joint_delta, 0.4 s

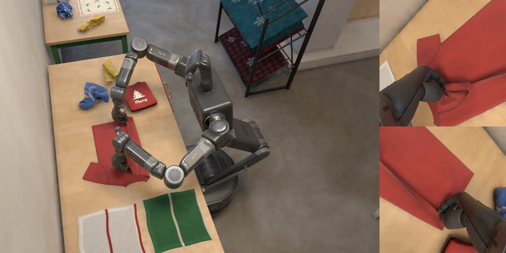R joints -61 144 63 99 -80 71 -121, 476 -149 815, -56 0 -83, 83 0 -56, 0, tips 16 49 120, 23 57 126, 5 55 125, -12 49 122, -28 51 109. L joints 88 33 -71 88 73 -97 51, 535 144 824, -50 0 -87, -87 0 50, 0, tips 13 -50 120, 22 -57 127, 3 -55 126, -12 -47 122, -28 -50 109. Torso joints 174. Base. Camera 594 1142 2383, -23 -58 -78, -95 30 6

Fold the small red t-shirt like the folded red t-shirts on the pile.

R487503505489500504494500t504526484i496477489m500489494r500501500l500501500 L493495496487495507494500t506474485i498525488m502512494r500499500l500500500 T502 B500500500
